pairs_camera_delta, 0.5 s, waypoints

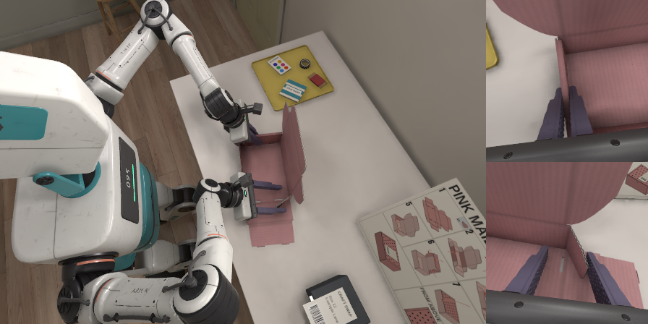R 114 116 845, 80 13 59, 12 92 -38, 63. L 50 -75 925, 44 30 85, 9 92 -38, 9. Base. Camera 863, -4 -38 -93

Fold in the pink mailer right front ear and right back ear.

R: position x=-22 y=+11 z=-69 rotation rx=-4.6 ry=-14.5 rz=-19.8 grip=+46 | L: position x=+1 y=+2 z=+9 rotation rx=+0.3 ry=-0.2 rz=+0.0 grip=-3 | base forward=+0 left=+0 turn_left=+0.0
